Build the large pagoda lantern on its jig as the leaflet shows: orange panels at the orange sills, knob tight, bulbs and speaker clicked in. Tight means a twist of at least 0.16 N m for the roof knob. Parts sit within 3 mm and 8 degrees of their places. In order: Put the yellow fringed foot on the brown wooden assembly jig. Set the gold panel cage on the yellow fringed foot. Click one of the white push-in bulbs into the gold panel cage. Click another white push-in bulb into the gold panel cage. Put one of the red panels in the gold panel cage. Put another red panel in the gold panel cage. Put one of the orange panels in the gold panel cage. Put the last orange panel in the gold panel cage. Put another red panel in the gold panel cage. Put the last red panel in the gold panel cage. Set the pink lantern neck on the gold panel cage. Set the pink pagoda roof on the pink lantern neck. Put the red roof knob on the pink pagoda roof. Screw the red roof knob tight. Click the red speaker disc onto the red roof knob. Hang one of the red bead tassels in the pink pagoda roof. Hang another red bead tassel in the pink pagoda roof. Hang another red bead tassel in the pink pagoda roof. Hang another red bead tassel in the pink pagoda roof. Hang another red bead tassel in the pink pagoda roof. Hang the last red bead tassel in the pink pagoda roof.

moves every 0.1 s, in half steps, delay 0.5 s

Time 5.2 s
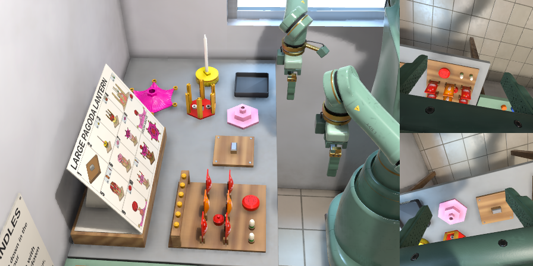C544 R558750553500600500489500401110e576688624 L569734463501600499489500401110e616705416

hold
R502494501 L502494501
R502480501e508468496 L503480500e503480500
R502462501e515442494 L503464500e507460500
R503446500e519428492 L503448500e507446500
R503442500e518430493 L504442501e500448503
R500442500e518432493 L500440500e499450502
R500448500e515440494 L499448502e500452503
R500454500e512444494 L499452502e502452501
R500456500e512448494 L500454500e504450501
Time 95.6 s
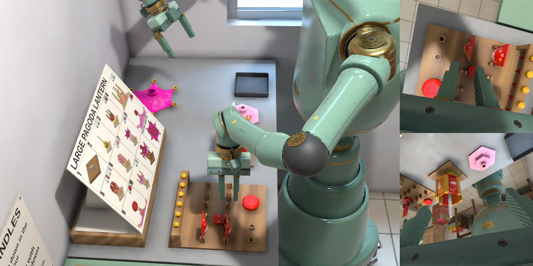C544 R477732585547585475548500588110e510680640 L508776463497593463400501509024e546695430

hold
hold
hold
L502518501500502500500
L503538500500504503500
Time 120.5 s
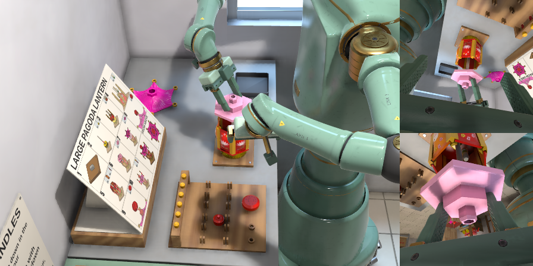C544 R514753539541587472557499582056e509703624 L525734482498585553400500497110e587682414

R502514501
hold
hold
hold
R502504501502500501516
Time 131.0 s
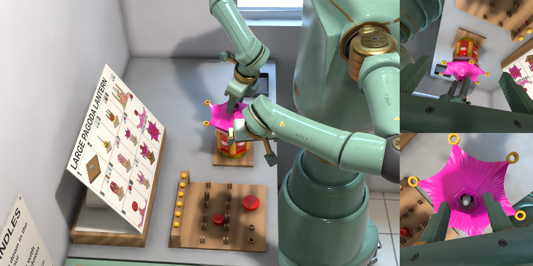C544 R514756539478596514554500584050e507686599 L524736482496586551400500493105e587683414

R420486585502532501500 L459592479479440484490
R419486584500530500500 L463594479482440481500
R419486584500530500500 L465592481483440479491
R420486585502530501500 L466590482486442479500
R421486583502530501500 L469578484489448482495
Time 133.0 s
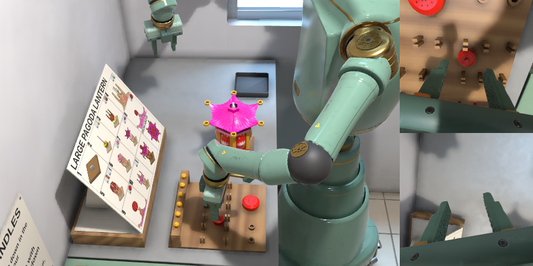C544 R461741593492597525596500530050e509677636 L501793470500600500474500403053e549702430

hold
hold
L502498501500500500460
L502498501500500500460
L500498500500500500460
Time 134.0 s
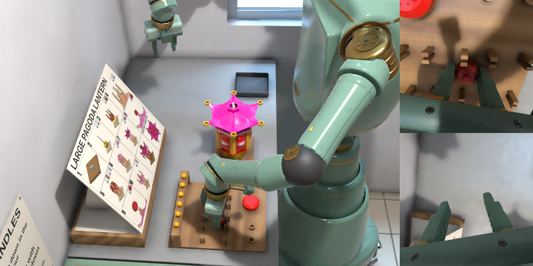C544 R461741593492597525595500530050e509677636 L501806470501600500474500403031e547707434

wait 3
L502472501
L500442503
L501422508500498500500
L502418517500496500500
L499422534500492500500
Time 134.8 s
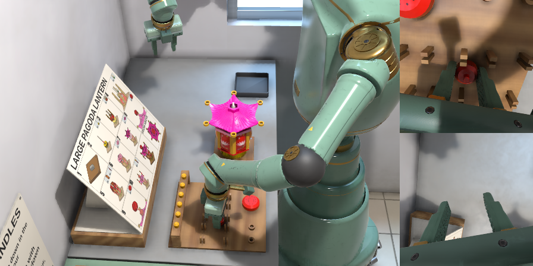C544 R461741593492597525595500530050e509677636 L501806470501600500474500403031e547707434

L498428552501486498500
L499438574501480498500
L497446590501476498500e452476534
L496450598498474499500
L498452599501472498500
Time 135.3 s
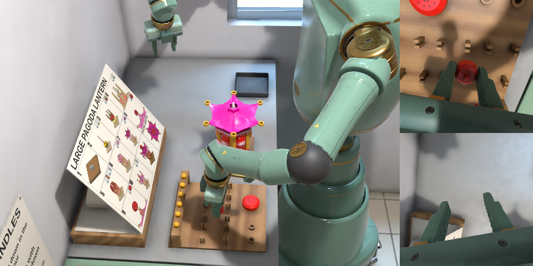C544 R461741593492597525595500530050e509677636 L501794471500600500475500403031e549700430

L499452600501472498500
L502452600501474498500
L511452598500474500500
L519452597500472500500
L530452593500472500500
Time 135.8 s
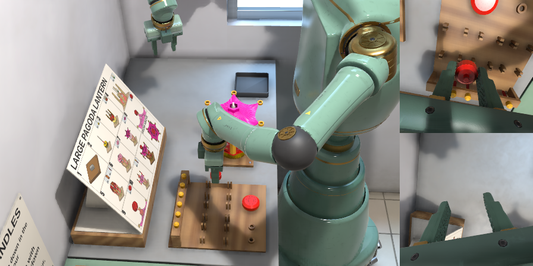C544 R461741593492597525595500530050e509677636 L500777488500600500491500400031e539694436

L539454587501472498500
L547456584503472500500
L552458577503474500500
L546466562501478498500
L535474547501484498500
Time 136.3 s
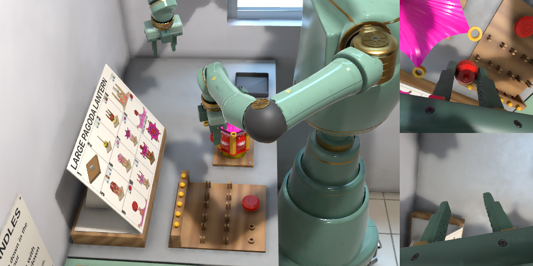C544 R461741593492597525595500530050e509677636 L501764516500600500518500402031e526687451

L519486525
L507494508500498500500
hold
L500500500
L500502500
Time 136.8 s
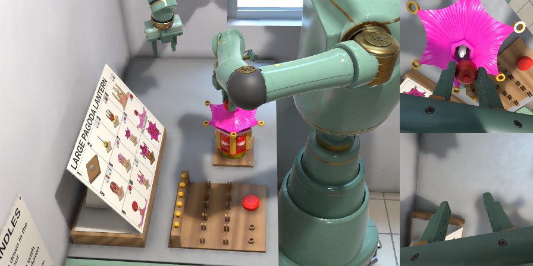C544 R461741593492597525595500530050e509677636 L512753536500600500541500409031e519677466

L500508500
L501514498499498502500
L503516500
L502514501499506502500
L500510500500546500500
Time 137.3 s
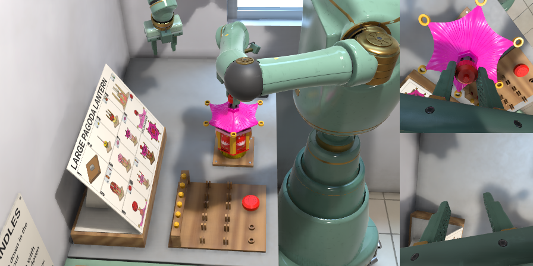C544 R461741592492597525595500530050e509677636 L515751539501600500544500410031e518675469

L500504500500590500500
L501502498500612500500
L501502498500618500500e503538490
L500502497500618500500
L500502497500618500500
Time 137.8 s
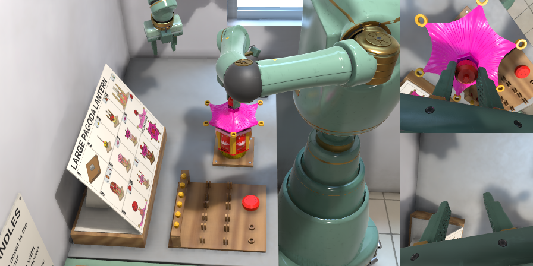C544 R461741593492597525595500530050e509677636 L515755539500600500543500410031e517677470

L500502497502618501500
L501502498502618501500
L500502500500618500500e505536496
L500502500500618500500
L498502499500618500500
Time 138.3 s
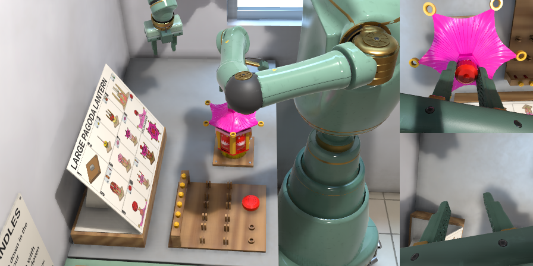C544 R461741593492597525595500530050e509678636 L515755539500600500454500411031e518685468

L500502497500618500500
L500502497500618500500
L501504498500618500500e507536500
L500504500500618500500
L500504500500618500500
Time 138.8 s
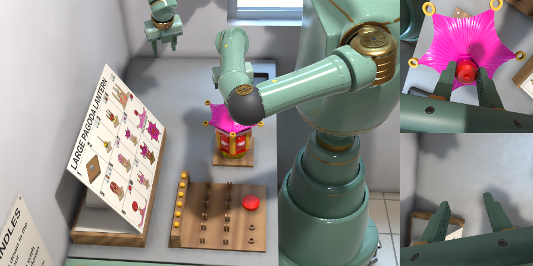C544 R461741593492597525595500530050e509677636 L515755539501600500400501496031e519693467

L501504498500618500500
L501504498500620500500e510538503
L501504498500620500500
L500504500500618500500
L501504498500618500500e512536507
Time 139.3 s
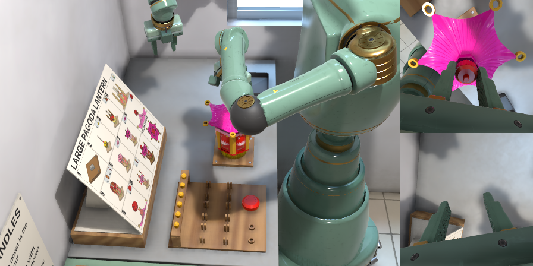C544 R461741593492597525595500530050e509678636 L514755539501600500446501584031e521700467

L501504498500618500500
L501504498500618500500
L501504498500618500500e514536511
L501504498500618500500
L501504498500612500500
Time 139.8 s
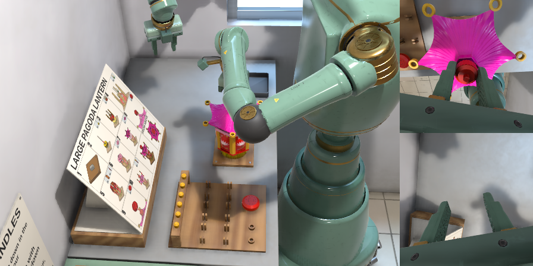C544 R461741593492597525595500530050e509678636 L514755539501600500547500588031e523708468

L501504498500572500500
L500504497498528499500
hold
hold
L500504497500500500514
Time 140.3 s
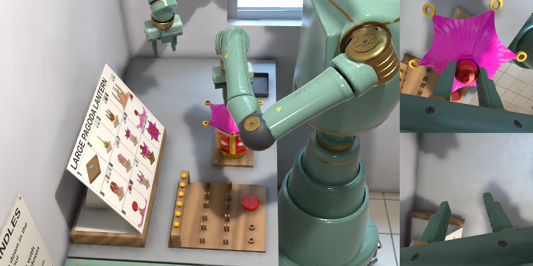C544 R461741593492597525595500530050e509677636 L515755539500600500600500504031e526717470

L500504497500500500508
L501500498498492499500e500504503
L503496500498452499500
L502494501500410500500
L500494500499386502500
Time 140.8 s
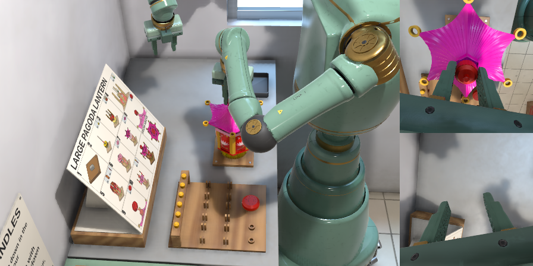C544 R461741593492597525595500530050e509677636 L514755539500600500596500472031e527719471

L498496499500380500500e487466490
L500498500500378500500
L503498500500380500500
L503498500500380500500e490468493
L500498500500380500500
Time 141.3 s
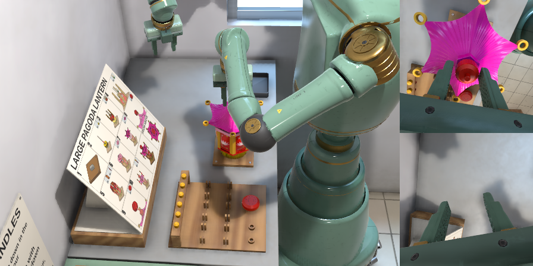C544 R461741593492597525595500530050e509678636 L515755539501600500600499504039e526717470

L500500500500380500500
L500500500500380500500e491468498
L502498501498380499500
L502498501498380499500e492470501
L502498501500380500500
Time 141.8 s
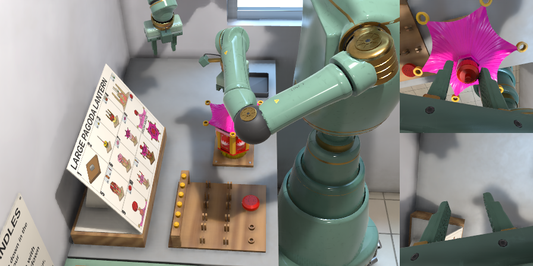C544 R461741593492597525595500530050e509677636 L515755539501600500544500590039e523707467

L502498501500380500500
L500498500500380500500e494470501
L500498500500380500500
L502500501500380500500
L502500501498380499500
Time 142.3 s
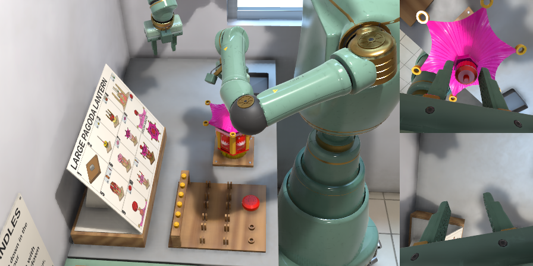C544 R461741593492597525595500530050e509677636 L514755539501600499450501587039e520699467

L502498501500380497500e495472504
L500498500500380500500
L501498498500380500500
L501498498500380500500e498468506
L502498501500380500500
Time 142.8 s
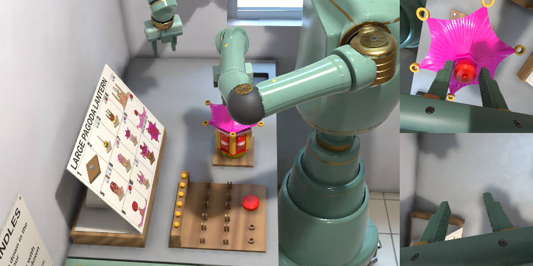C544 R461741593492597525595500530050e509677636 L514755539500600500400500497039e519691467

L502498501500388500488
L502498501500428500500
L501500498500472500500
hold
L500500500501508498496
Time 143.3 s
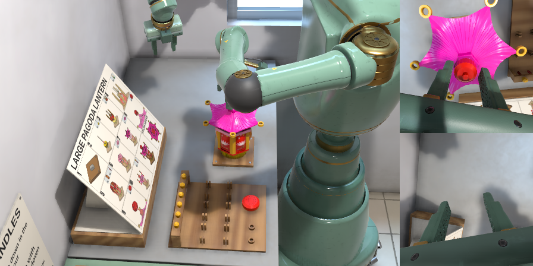C544 R461741593492597525595500530050e509678636 L514755539501600500466500406039e518682468

L500500500500548500500e501522496
L502502501500590500500
L503502500500614500500
L501502498500618500500
L501502498500618500500
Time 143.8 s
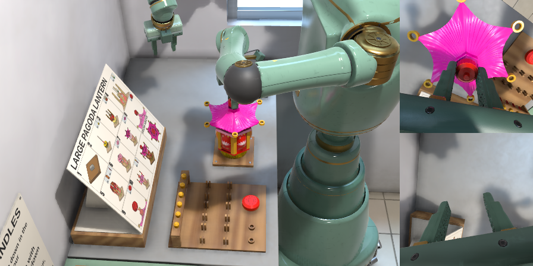C544 R461741593492597525595500530050e509678636 L514755539500600500519500402030e517678470

L501502498500620500500e505536494
L501502498500620500500
L501502498500620500500
L501502498500618500500
L500502497500618500500e506536499
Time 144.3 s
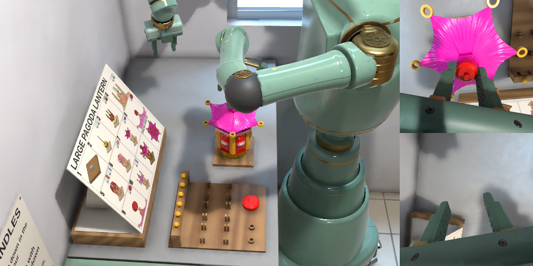C544 R461741593492597525595500530050e509678636 L514755539501600500447500415030e518684468

L500504497500620500500
L501504498500620500500
L501504498499620502500
L501504498499620502500
L501504498500620500500e509538502
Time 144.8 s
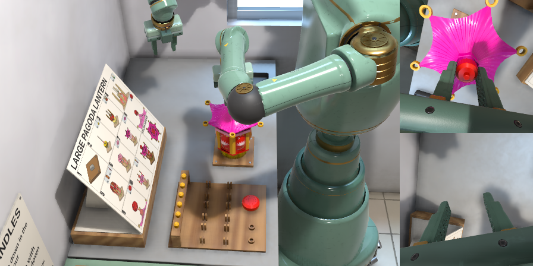C544 R461741593492597525596500530050e509677636 L515755539501600500400501505030e519692467

L500504497500618500500
L500504497500618500500
L500504500500620500500e511536506
L500504500499620502500
L500504500499620502500
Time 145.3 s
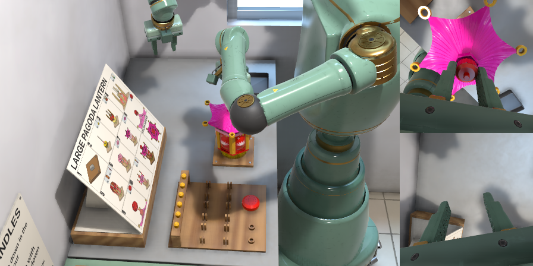C544 R461741593492597525595500530050e509678636 L515755539501600500456500590030e521700467

L501504498500620500500e515538506
L500504497500620500500
L501504498500620500500
L500504500500620500500e514538511
L500504500500620500500
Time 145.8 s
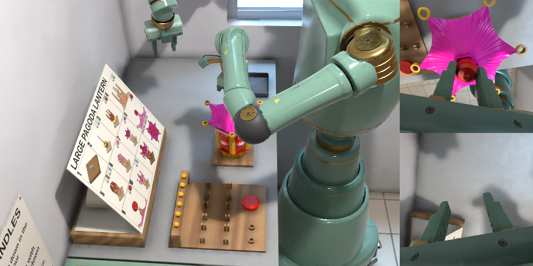C544 R461741593492597525595500530050e509678636 L515755539501600500548500588030e523709468

L501504498500610500500
L501504498500572500500
hold
L500504500498506499500
hold
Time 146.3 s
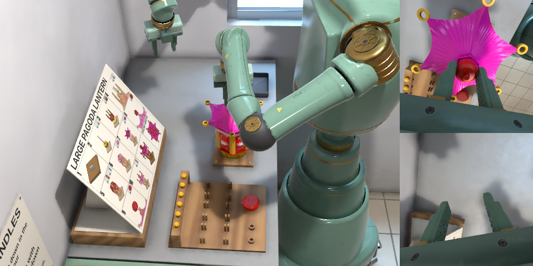C544 R461741593492597525595500530050e509678636 L515755539500600500600500501030e526717470

hold
L501504498500500500515
L501504498500500500509
hold
hold
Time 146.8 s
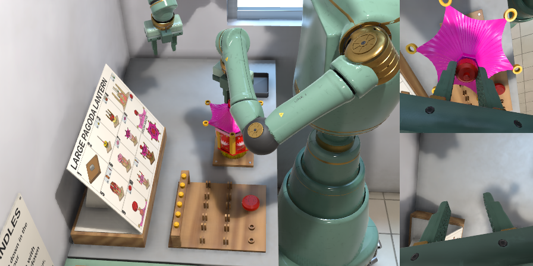C544 R461741593492597525595500530050e509678636 L514755539500600500581500441030e528721471

L502498501500492500500
L502496501500452500500e495488496
L501496498498410499500
L501498498498386499500e486468489
L500498500500382500500
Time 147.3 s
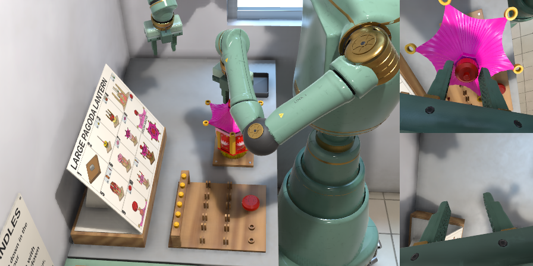C544 R461741593492597525595500530050e509678636 L514755539500600500580500441039e528722471

L502498501500382500500
L502498501500382500500e486468492
L500498500500382500500
L500498500500382500500
L500498500500382500500e491468496
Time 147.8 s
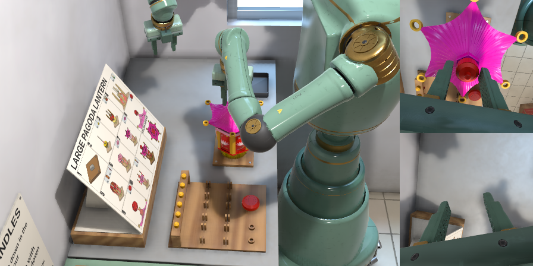C544 R461741593492597525596500530050e509677636 L514755539501600499599499490039e526717470

L503500500500384500500
L502500501500384500500
L502498501498382499500e491470498
L500498500498382499500
L502498501500382500500
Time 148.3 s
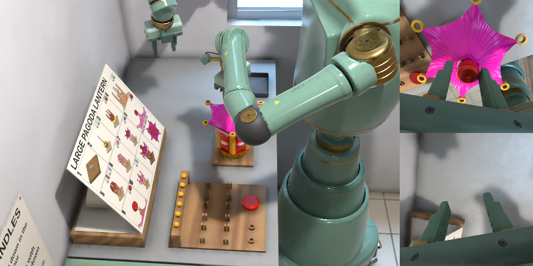C544 R461741593492597525595500530050e509678636 L514755539501600500557500582039e523708468

L502498501500382500500
L500498500500382500500e494472501
L500498500498382499500
L502500501498382499500
L502500501500382500500
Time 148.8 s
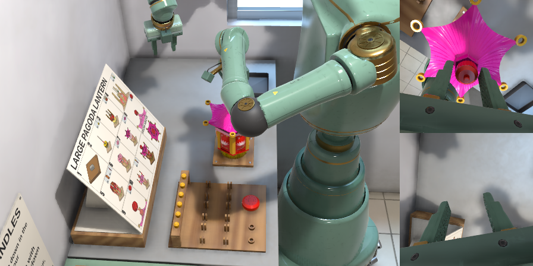C544 R461741593492597525595500530050e509677636 L514755539501600500466501594039e521700467

L501498498500384500500e497474498
L501498498500384500500
L502498501500382500500
L502498501500382500500
L502498501501382498500e498474506
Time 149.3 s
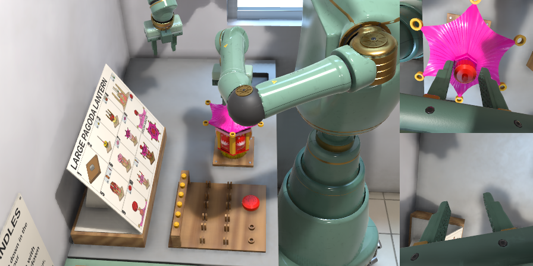C544 R461741593492597525595500530050e509677636 L514755539501600499401501517039e519692467

L500500500501382498500
L500500500500390500488
L501498498500430500500
L503498500500472500500
hold
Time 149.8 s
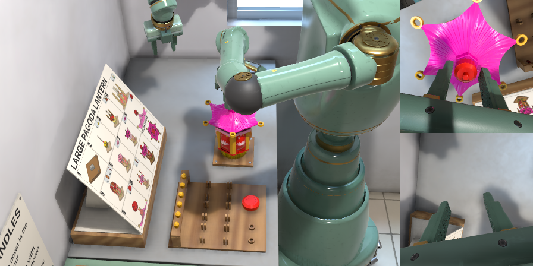C544 R461741593492597525595500530050e509677636 L514755539500600500446500416039e518684468

L502498501500508500500
L502500501500548500496
L500500500500592500500e502530491
L501500498500614500500
L501500498500618500500
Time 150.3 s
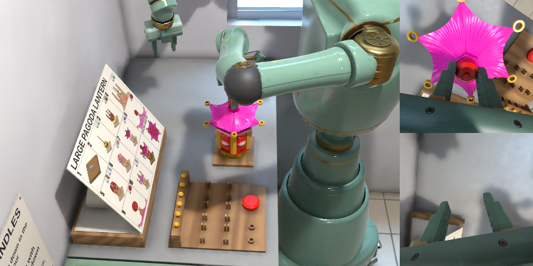C544 R461741593492597525595500530050e509677636 L514755539500600500517500401031e517678469

L501502498500618500500
L501502498500618500500
L501502498500618500500e505536496
L501502498499620502500
L501502498499620502500
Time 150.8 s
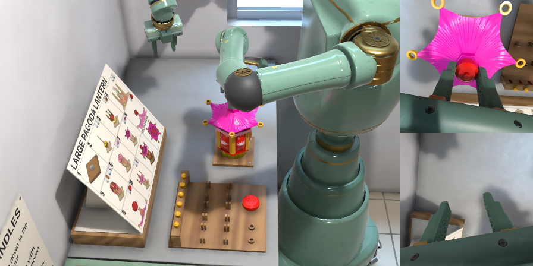C544 R461741593492597525595500530050e509678636 L514755539501600500464500407031e518683468

L501502498499618502500
L500502500500618500500e506534499
L500502500500618500500
L501502498500618500500
L501502498500618500500
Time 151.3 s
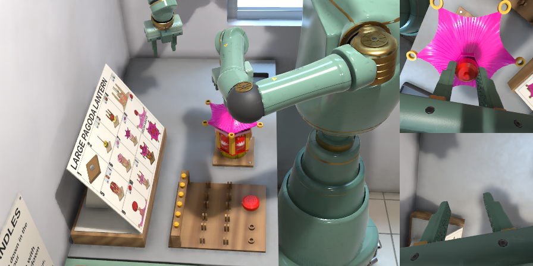C544 R461741593492597525596500530050e509677636 L514755539501600500401501486031e519691467

L501502498500620500500e509536502
L501502498500620500500
L501502498500618500500
L500502500499618502500
L500502500499618502500e511536506
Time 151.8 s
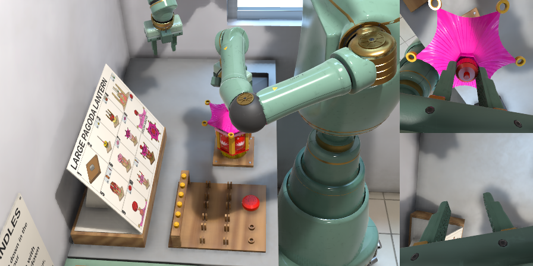C544 R461741593492597525595500530050e509678636 L514755539501600500432501573031e520698467

L500502500502620501500
L500502500502620501500
L500502500500618500500
L500502500500618500500e516536509
L501502498500618500500
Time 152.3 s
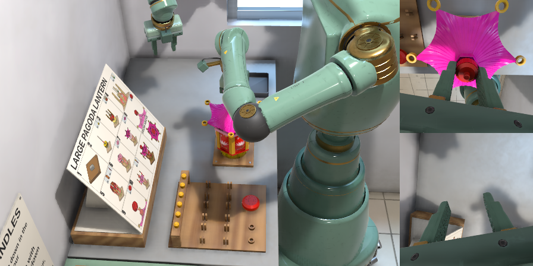C544 R461741593492597525595500530050e509678636 L515755539501600500531500595031e522706467

L503502500500620500500
L503502500500612500500e515534514
L502502501500572500500
hold
L500502500498504499500
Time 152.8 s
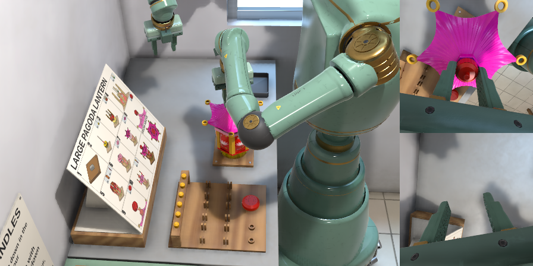C544 R461741593492597525595500530050e509677636 L514755539501600500600499509030e526715469

L501502498
hold
L501502498500500500515
L501502498500500500509
hold
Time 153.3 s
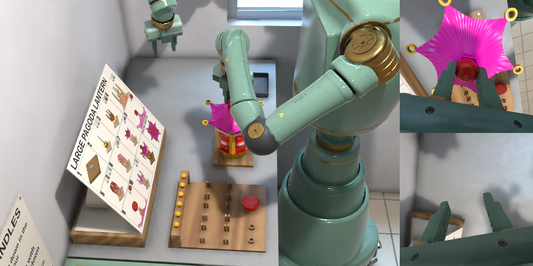C544 R461741593492597525595500530050e509677636 L514755539500600500579500439030e529722471

hold
L502498501498492499500
L502498501498452499500
L502496501500408500500
L500496500500386500500e486468489
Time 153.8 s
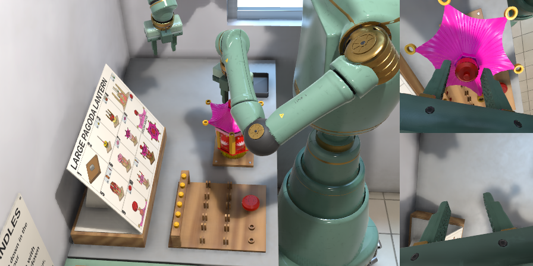C544 R461741593492597525595500530050e509677636 L514756539500600500579500438043e529722471

L500498500500382500500
L500500500500382500500
L500498500500382500500e488468493
L502498501500380500500
L503498500500380500500
